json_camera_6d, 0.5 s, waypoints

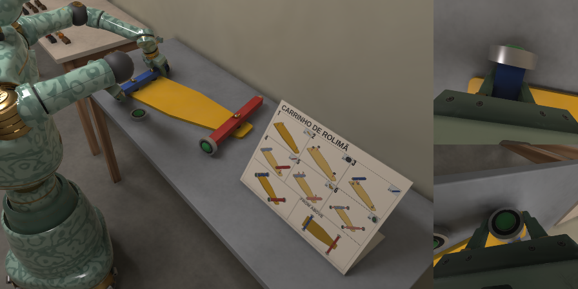R -421 -212 1433, 7 24 97, -76 -61 21, 67. L -265 -334 1610, 17 55 82, 80 40 -44, 37. Base. Camera 1648, 1 -74 -67
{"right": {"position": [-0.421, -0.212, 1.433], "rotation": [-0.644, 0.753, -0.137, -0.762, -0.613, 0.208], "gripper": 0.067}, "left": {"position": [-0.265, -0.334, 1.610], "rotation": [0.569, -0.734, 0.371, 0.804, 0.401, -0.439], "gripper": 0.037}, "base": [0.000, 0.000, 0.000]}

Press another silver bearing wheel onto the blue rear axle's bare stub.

{"right": {"position": [-0.429, -0.204, 1.420], "rotation": [-0.643, 0.755, -0.133, -0.763, -0.612, 0.208], "gripper": 0.082}, "left": {"position": [-0.264, -0.333, 1.608], "rotation": [0.569, -0.733, 0.371, 0.804, 0.402, -0.439], "gripper": 0.027}, "base": [0.000, 0.000, 0.000]}
